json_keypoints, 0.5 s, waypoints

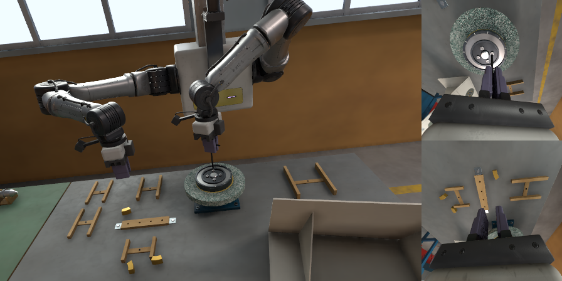R 450 -350 181, 0 0 -100, -100 0 0, 19. L 415 -78 196, 2 4 -100, -83 56 1, 5. Base. Camera 1127 -141 627, -87 8 -49, 14 99 -9
{"right": {"points": [450.1, -349.4, 300.5, 469.6, -349.6, 180.6, 430.8, -349.6, 180.5]}, "left": {"points": [413.1, -82.0, 316.2, 405.0, -70.9, 196.4, 425.3, -84.7, 196.3]}, "base": [0.0, 0.0, 0.000]}

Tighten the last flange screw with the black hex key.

{"right": {"points": [450.0, -349.4, 300.3, 469.4, -349.5, 180.3, 430.6, -349.5, 180.3]}, "left": {"points": [413.1, -81.4, 305.1, 406.9, -71.6, 185.2, 423.4, -82.9, 185.1]}, "base": [0.0, 0.1, 0.000]}
